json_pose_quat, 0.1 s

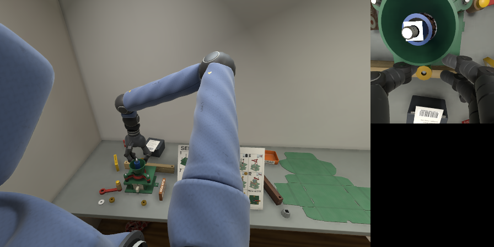R 679 155 127, 0 -1 -100, -4 100 -1, 35, tips 0 -33 178, 15 25 178, -15 25 178. Base. Camera 11 -239 798, 84 16 -51, 19 -98 -1
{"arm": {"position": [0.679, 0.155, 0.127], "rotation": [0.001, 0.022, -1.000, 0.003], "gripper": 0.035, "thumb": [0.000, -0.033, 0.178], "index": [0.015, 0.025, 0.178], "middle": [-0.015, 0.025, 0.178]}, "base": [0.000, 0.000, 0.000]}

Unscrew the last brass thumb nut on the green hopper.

{"arm": {"position": [0.706, 0.156, 0.126], "rotation": [0.000, 0.025, -1.000, 0.001], "gripper": 0.028, "thumb": [0.000, -0.025, 0.176], "middle": [-0.015, 0.026, 0.178]}}
